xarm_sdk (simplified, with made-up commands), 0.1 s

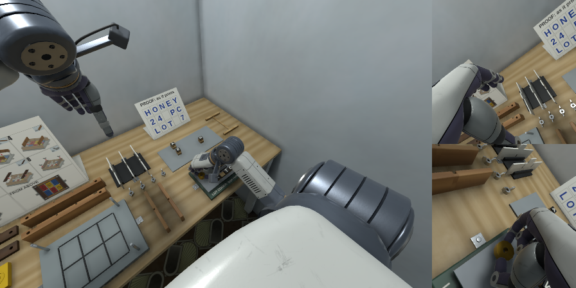R 426 -246 893, 0 0 -100, 88 48 0, 13, tips 17 27 107, 17 65 108, 6 45 63, -10 42 56, -22 42 51. L 519 -47 1245, 0 0 -100, -100 0 0, 96, tips 15 12 123, 21 -106 124, 4 -106 125, -13 -107 122, -28 -104 102. Camera 110 -52 1490, 51 -44 -74, -65 -76 0
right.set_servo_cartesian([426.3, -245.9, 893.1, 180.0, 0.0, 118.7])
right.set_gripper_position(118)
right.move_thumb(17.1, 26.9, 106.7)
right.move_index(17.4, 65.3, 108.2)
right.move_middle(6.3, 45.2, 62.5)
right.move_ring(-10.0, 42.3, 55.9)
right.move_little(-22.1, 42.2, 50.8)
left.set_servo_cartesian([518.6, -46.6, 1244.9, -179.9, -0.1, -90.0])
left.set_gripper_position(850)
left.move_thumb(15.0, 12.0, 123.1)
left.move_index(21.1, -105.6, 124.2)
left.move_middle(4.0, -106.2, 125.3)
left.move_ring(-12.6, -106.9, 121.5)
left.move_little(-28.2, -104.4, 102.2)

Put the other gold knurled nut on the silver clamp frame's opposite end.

right.set_servo_cartesian([426.1, -245.7, 893.6, 180.1, -0.5, 118.7])
right.set_gripper_position(0)
right.move_thumb(17.1, 32.2, 104.3)
right.move_index(18.8, 56.9, 104.6)
right.move_middle(6.3, 44.8, 62.7)
right.move_ring(-10.5, 41.8, 56.5)
right.move_little(-21.7, 42.2, 50.7)
left.set_servo_cartesian([518.4, -46.5, 1244.8, -179.9, -0.1, -90.0])
